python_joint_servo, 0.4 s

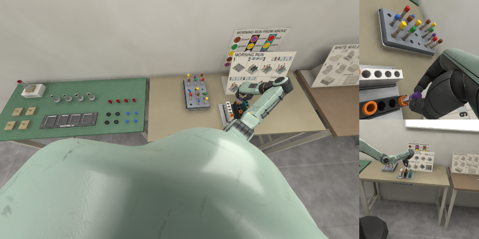R joints 22 41 59 38 -96 -97, 722 -120 126, 17 -4 -98, 21 98 0, 2, tips 19 41 149, 21 72 150, 8 53 84, -13 49 75. Torso joints 745. Base. Camera 86 26 853, 39 19 -90, 44 -90 0
arm.servo_j([0.376, 0.724, 1.032, 0.665, -1.677, -1.690])
arm.gripper.move(0.002)
arm.move_thumb(0.019, 0.041, 0.149)
arm.move_index(0.021, 0.072, 0.150)
arm.move_middle(0.008, 0.053, 0.084)
arm.move_ring(-0.013, 0.049, 0.075)
torso.move(0.745)
base.move(0.000, 0.000, 0.000)

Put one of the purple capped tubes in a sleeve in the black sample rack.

arm.servo_j([0.376, 0.722, 1.029, 0.665, -1.671, -1.695])
arm.gripper.move(0.000)
arm.move_thumb(0.020, 0.045, 0.148)
arm.move_index(0.022, 0.068, 0.149)
